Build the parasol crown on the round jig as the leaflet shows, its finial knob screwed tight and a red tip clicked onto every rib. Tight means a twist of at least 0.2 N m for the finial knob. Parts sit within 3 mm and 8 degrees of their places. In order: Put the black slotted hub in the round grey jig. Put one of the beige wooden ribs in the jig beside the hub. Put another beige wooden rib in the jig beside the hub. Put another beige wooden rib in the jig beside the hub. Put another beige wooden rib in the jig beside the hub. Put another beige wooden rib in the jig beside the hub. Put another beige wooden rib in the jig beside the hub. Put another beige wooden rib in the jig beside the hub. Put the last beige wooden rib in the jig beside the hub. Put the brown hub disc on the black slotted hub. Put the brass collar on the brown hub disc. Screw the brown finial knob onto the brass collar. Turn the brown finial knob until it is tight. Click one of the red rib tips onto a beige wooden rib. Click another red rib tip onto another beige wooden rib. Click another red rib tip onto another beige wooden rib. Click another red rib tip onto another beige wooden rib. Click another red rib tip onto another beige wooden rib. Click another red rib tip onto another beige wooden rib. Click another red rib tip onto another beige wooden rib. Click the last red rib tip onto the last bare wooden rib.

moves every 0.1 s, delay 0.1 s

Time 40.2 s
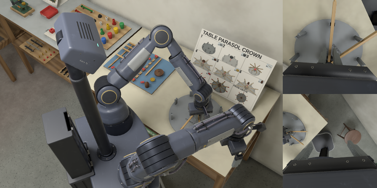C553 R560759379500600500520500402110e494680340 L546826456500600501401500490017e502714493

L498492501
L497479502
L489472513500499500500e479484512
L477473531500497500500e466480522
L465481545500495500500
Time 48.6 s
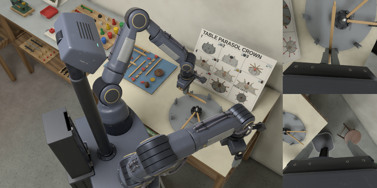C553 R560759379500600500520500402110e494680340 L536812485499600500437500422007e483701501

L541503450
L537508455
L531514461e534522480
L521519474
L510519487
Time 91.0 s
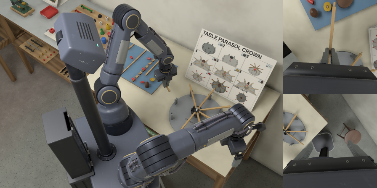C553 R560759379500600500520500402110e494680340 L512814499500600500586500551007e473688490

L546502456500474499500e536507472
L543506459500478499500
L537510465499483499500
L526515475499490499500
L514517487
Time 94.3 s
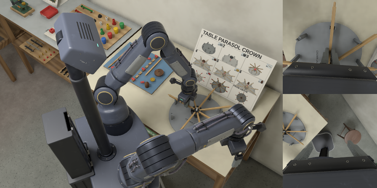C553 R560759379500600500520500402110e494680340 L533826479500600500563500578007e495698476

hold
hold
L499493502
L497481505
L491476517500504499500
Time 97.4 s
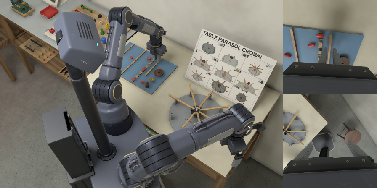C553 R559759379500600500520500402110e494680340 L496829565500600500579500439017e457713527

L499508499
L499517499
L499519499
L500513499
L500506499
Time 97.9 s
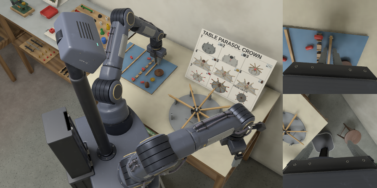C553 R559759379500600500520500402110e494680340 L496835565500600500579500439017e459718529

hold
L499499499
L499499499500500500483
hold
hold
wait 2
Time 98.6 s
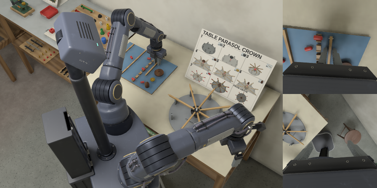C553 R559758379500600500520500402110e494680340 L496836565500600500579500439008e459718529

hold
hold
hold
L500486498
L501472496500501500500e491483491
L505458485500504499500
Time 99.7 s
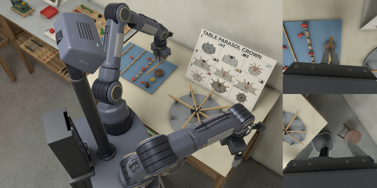C553 R559759379500600500520500402110e494680340 L504815542500600501566501425007e457699515

L523498437499517500500
L523499439500517500500
L524499437500517500500e518496489
L523499437499517500500
L523499438499517500500
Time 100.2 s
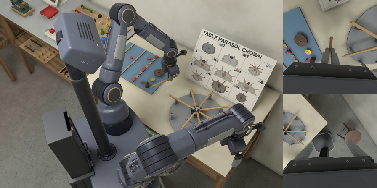C553 R560758379500600500520500402110e494680340 L515814510500600500540500408007e465696508

L523500437500516500500
L523501437500514500500
L523502437500513500500
L521506443499511500500
L518510451499509499500
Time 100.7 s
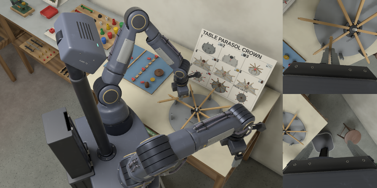C553 R560759379500600500520500402110e494680340 L526816477499600500516501401007e481697497

L512515467500505499500
L507517480e522513493
L502512492e512510500
L500504498499500500500e504504501
hold
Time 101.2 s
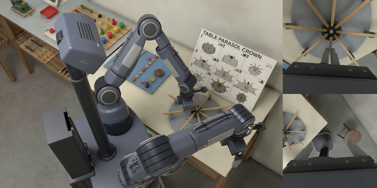C553 R560759379500600500520500402110e494680340 L530822467500600500511500401007e490701493

hold
hold
hold
L498499501
hold
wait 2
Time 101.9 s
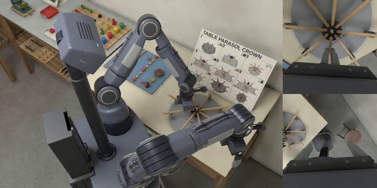C553 R560759379500600500520500402110e494680340 L530822467499600500511500401007e489701493

L499500500
L499502501
L499504501
L499505500
L499504500
L499504500
L499505500
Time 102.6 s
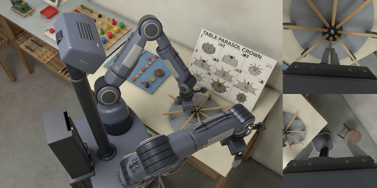C553 R560759379500600500520500402110e494680340 L529824468499600500511500401007e491702493

L499505500
L499503500
hold
hold
L499500500500500500514
L499500500500500500510
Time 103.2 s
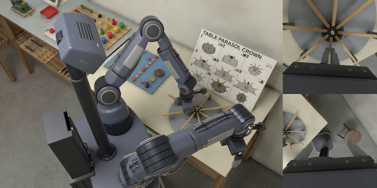C553 R560759379500600500520500402110e494680340 L530826468499600500511500401007e492703493

hold
hold
L499497500
L498487502
L495477509500501500540
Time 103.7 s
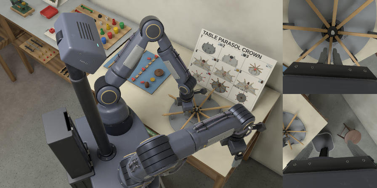C553 R560759379500600500520500402110e494680340 L529825468499600500511500401017e491702493

L487478527500503500540
L478485546500505500540
L473492559500507500540
L472496560500509500540
L471498561500510500536
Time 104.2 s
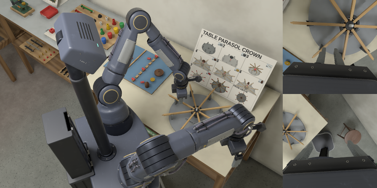C553 R559759379500600500520500402110e494680340 L521817488499600500503500400040e473697505

L471499560500511500500
L471499562501511500500e465504521
L471500562501511500500
L472501561501511500500
L473504560500510500500
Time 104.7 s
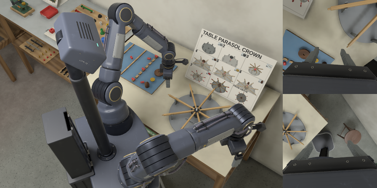C553 R559758379500600500520500402110e494680340 L508817520500600500484500401069e456699515

L474509556500508500500
L478515547500506500500
L485519531501504500500
L492520516
L497512505501501500500
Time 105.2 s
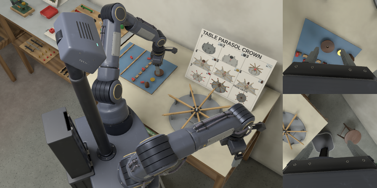C553 R559758379500600500520500402110e494680340 L498824544500600500473500404069e451707523

L498504501
hold
hold
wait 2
L500499498
hold
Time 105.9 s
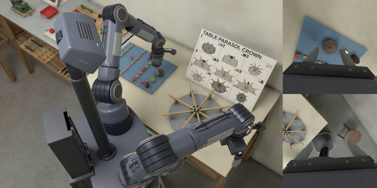C553 R559759379500600500520500402110e494680340 L498826545499600500472500404069e452708524

hold
hold
L500509499
L500517499
L500519499
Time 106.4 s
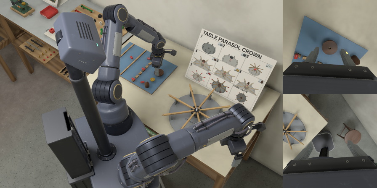C553 R559759379500600500520500402110e494680340 L498830544499600500472500404069e453710525

L499514500
L499507500
hold
hold
L500499499500500499477
hold
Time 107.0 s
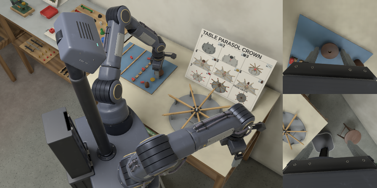C553 R559759379500600500520500402110e494680340 L498834545500600500472500404069e455713527

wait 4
L499499499500500500494
hold
hold
L500485499
L501471497
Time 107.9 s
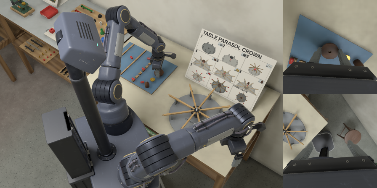C553 R559759379500600500520500402110e494680340 L498834545500600500472500404051e454711526

L506457489
L513451478
L524456464e500475478
L530470453e509484483
L534484447e518491487
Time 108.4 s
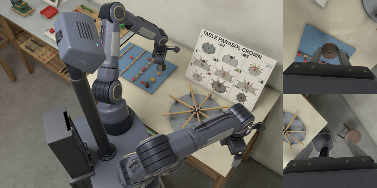C553 R559758379500600500520500402110e494680340 L505813534500600500472500404051e452699516

L536492444e525496490
L537497443e530501491
L537499443e533503491
L536500444
L537500442
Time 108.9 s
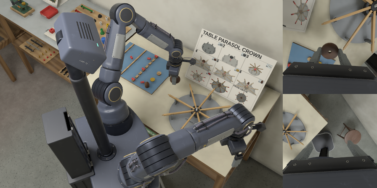C553 R560759379500600500520500402110e494680340 L523810504500600500472500404051e467698510

L537501443
L536502445
L533505449
L528510455
L519515469
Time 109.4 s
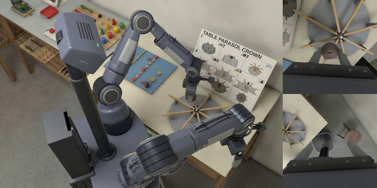C553 R560759379500600500520500402110e494680340 L541812476500600500472500404051e488703499

L510517483e520514495
L504512493
hold
hold
hold
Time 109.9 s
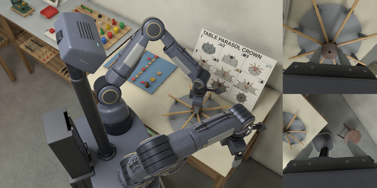C553 R559759379500600500520500402110e494680340 L545817469500600500472500404051e493707497

hold
hold
L498500501
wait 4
L499500500
L499502500
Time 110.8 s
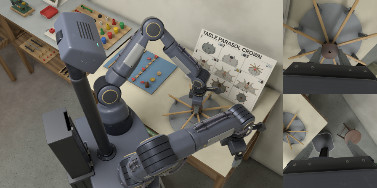C553 R560759379500600500520500402110e494680340 L545818469500600500472500404051e493707497

L499504500
L499505500
L499505500
L499504500
L499504500
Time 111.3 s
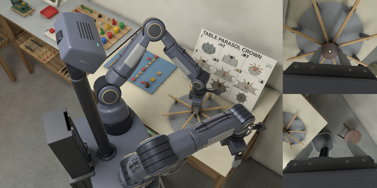C553 R560759379500600500520500402110e494680340 L545820469500600500472500404051e494708497

L499505500
L499505500
L499505500
L499504500
L499503500
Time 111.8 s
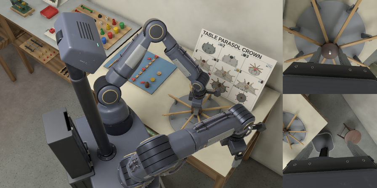C553 R560759379500600500520500402110e494680340 L545823469500600500472500404051e496710497

hold
hold
L499500500500500500514
hold
hold
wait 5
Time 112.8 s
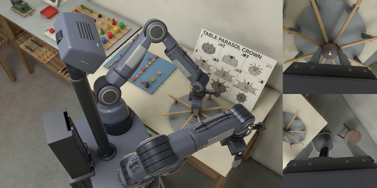C553 R560759379500600500520500402110e494680340 L545823469500600500472500404053e496710497

hold
hold
L499498501
L495489504
L489480510500500500473
L476481524
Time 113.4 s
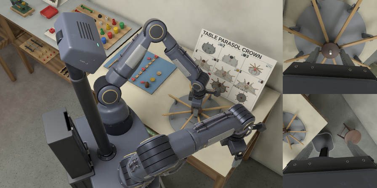C553 R560759379500600500520500402110e494680340 L544821470500600500472500404065e492707498

L463487538
L454493547
L453497548
L453499548e456491518
L451500550e455492516
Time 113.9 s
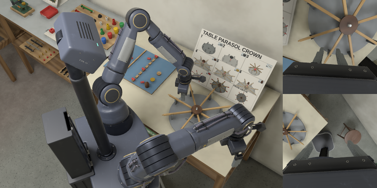C553 R559759379500600500520500402110e494680340 L524816492500600500472500404038e471699508

L452500549e457493512
L452500548
L453501548
L453504547
L457512544
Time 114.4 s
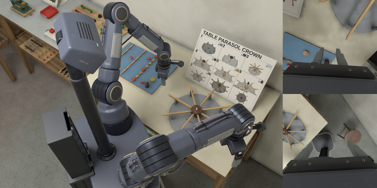C553 R559758379500600500520500402110e494680340 L501817518500600500472500404038e451697514

L463519538
L477522524
L489522511
L496514503
hold
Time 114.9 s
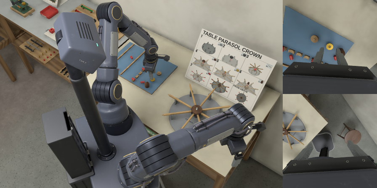C553 R559759379500600500520500402110e494680340 L488827533500600499472499404038e448702520

hold
hold
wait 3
L500499498
hold
hold
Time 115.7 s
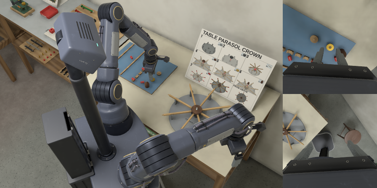C553 R559759379500600500520500402110e494680340 L488827532500600500472500404038e448702520

hold
L499508500
L499516500
L500518499
L500512499
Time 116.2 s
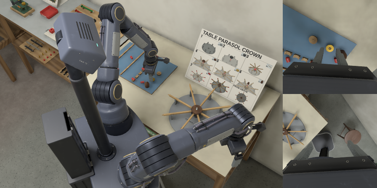C553 R559759379500600500520500402110e494680340 L488832533500600500472500404038e451705522

L499506499
hold
hold
L500499499500500500479
hold
hold
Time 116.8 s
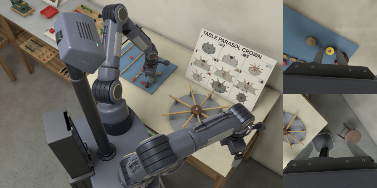C553 R559759379500600500520500402110e494680340 L488834532500600500472500404038e452707523

hold
hold
hold
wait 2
L499487499
L501472498
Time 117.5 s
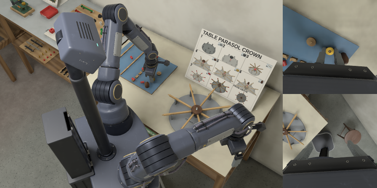C553 R559759379500600500520500402110e494680340 L488834532500600500472500404025e451705522

L507458491
L515453483
L526458471
L536468462e507487484
L541482456e518497494
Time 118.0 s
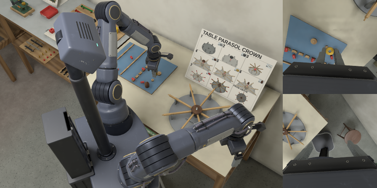C553 R559758379500600500520500402110e494680340 L496813524500600500472500404025e448694511

L544491453
L544497452
L543499453
L544499453
L544500453
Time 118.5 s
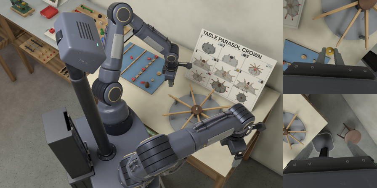C553 R560759379500600500520500402110e494680340 L518810499500600500472500404025e466696508

L544501453
L543503454
L540506457
L534510463e537518487
L523515475
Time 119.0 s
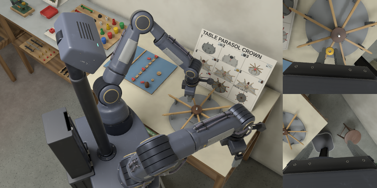C553 R560759379500600500520500402110e494680340 L540812475499600500472500404025e488704500

L512517486
L504511494
hold
hold
hold
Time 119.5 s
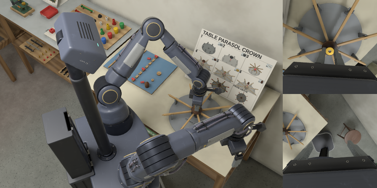C553 R560759379500600500520500402110e494680340 L545817469500600500472500404025e493708498

hold
hold
L499500501
hold
hold
L499499500
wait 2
L499500500
L499501499
L499503499
L499504500
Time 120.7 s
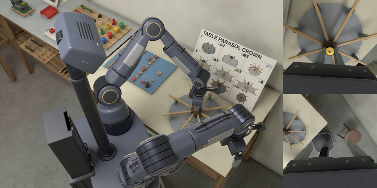C553 R560759379500600500520500402110e494680340 L545818469500600500472500404025e493708498

L499505500
L499505500
L499505500
L499505500
hold
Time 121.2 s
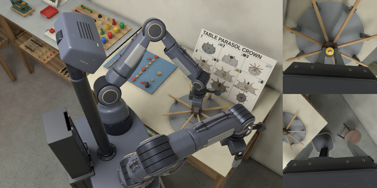C553 R560759379500600500520500402110e494680340 L545821469500600500472500404025e495709498

hold
hold
L499500500500500500514
L499500500500500500512
hold
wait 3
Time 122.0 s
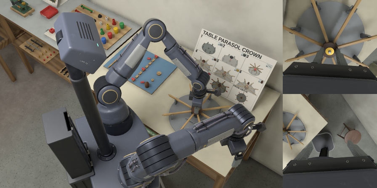C553 R560759379500600500520500402110e494680340 L545821469500600500472500404037e495710498

L496494502500499500500
L492484505
L481479514500493500500
L465483526500484500500
L452490537500474500500
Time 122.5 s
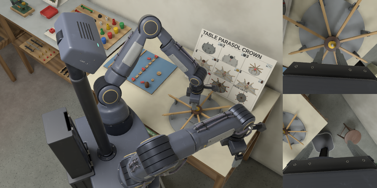C553 R560759379500600500520500402110e494680340 L537815475500600500483500401037e486703500

L448496539500467500500
L446498540500461500500
L447499539500459500500e460484505
L447499540500457500500
L448500539500457500500
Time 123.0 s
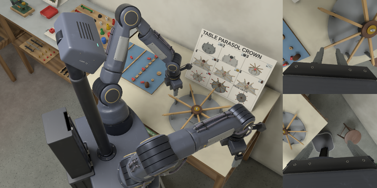C553 R559759379500600500520500402110e494680340 L511814497500600500550500413037e464692504

L447500540500458500500
L446502540500459501500
L450506537500465501500
L455511534500472500500
L463516527500480500500
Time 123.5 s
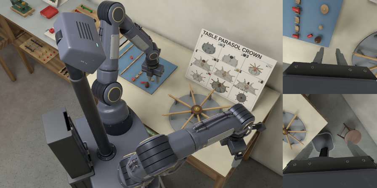C553 R559759379500600500520500402110e494680340 L486817517500600500593500463037e450689504

L477521517500489500500
L490517507
L496509502
L499501499501500500500
hold
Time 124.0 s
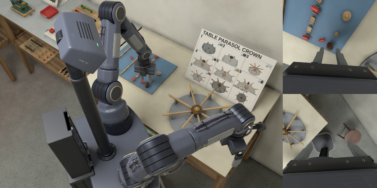C553 R559759379500600500520500402110e494680340 L480823522500600500596500473037e452693509

hold
hold
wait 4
L500509500
L500517500
L500520500
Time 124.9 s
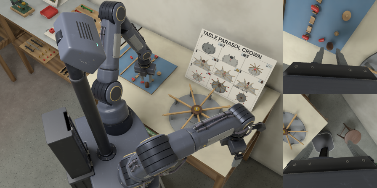C553 R559758379500600500520500402110e494680340 L480826522500600500596500472037e455695511

L499517499
L499514499
L499510499
L499505500
hold
